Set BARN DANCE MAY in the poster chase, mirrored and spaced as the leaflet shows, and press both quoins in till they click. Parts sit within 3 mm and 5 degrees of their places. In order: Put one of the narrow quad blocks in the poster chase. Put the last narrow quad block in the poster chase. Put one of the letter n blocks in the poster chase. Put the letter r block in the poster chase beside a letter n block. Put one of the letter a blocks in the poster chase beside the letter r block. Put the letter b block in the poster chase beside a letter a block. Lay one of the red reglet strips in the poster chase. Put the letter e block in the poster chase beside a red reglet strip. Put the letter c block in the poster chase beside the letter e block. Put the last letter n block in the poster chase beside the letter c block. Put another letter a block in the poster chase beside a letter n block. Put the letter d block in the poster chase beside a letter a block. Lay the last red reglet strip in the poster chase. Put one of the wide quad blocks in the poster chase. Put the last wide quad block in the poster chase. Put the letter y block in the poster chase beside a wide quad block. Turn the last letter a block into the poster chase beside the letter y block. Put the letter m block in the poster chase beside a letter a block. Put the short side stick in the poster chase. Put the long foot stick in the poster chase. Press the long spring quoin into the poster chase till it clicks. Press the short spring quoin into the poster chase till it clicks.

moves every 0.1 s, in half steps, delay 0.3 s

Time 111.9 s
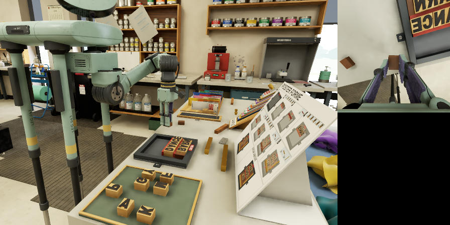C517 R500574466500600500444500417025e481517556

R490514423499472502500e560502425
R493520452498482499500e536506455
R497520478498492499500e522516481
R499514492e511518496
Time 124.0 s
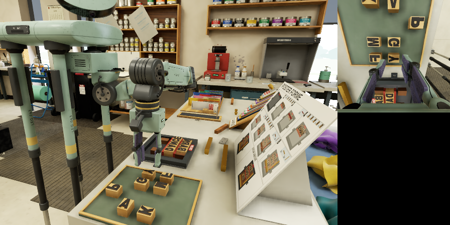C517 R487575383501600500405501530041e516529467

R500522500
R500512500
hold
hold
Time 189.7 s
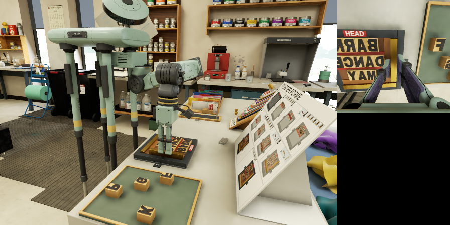C517 R499579410498600496469496405016e527521499

R499500494
hold
hold
R498508496
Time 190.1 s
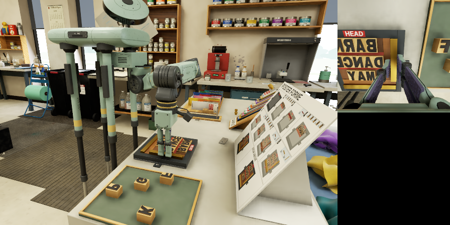C517 R499581409500600501469501405016e525521495

R498516496
R498522496
R498526496
hold
hold
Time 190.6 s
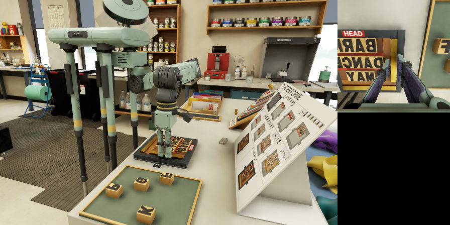C517 R499581409500600500469500405015e525522496

R500514497
R500502500
R500500500
hold
hold
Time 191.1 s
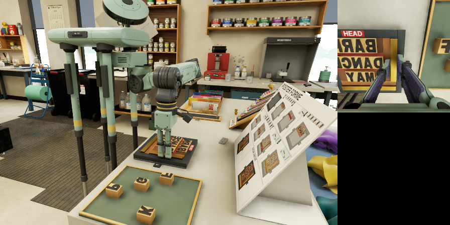C517 R499582409500600500469500405015e525522496

R500496500
R500494500
R500492500
hold
hold
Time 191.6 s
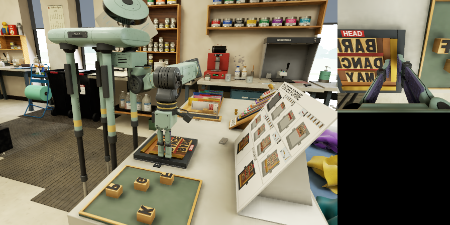C517 R499582409500600500469500405016e526522496

hold
hold
R500496500
R500500500500500500510
R500500500500500500505
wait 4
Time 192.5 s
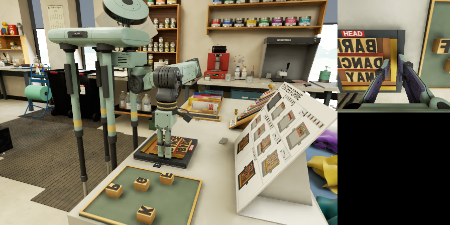C517 R499581409500600499469499405021e526522496

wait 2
R500486500
R500470500500500500540
R499454502500500500540
R498444506500500500540
R492438514500500500540
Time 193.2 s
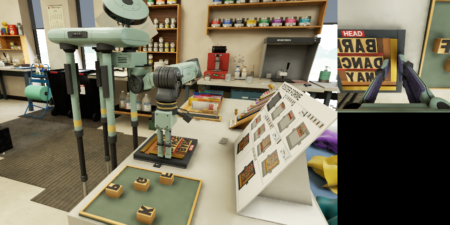C517 R499581409500600500469500405021e526521496

R488438526501500498540
R482446541502500501540
R475454557502500501540e518484536
R474464565502500501540e527500537
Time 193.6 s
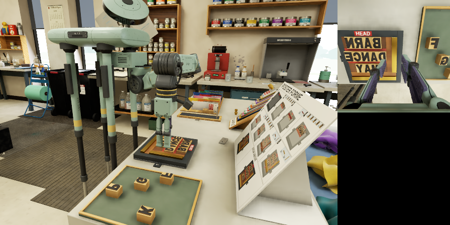C517 R499570411500600499469499405043e524516498

R473472563500500500540e524498535
R479480549502500501540
R484488535503500500533
R493496520
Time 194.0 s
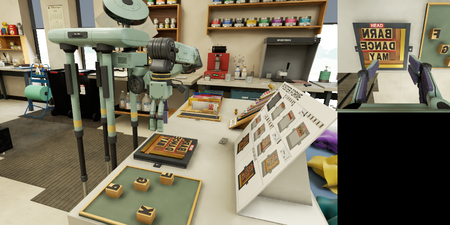C517 R495560420500600499469500405074e528512505

hold
R500500500
hold
hold
